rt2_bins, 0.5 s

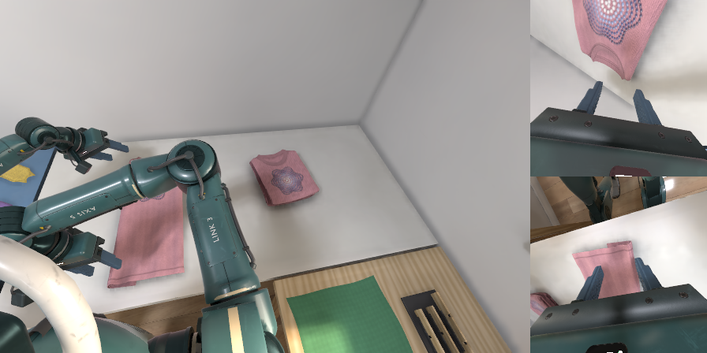R 293 58 847, -2 -26 -96, 3 96 -26, 56. L 651 74 851, 41 -45 -80, 1 88 -48, 56. Base. Camera 50 -209 1444, 58 -21 -78, -22 -97 10

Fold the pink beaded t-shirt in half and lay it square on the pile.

0 139 101 138 141 124 93 124 115 133 135 126 154 153 126 128 128 128
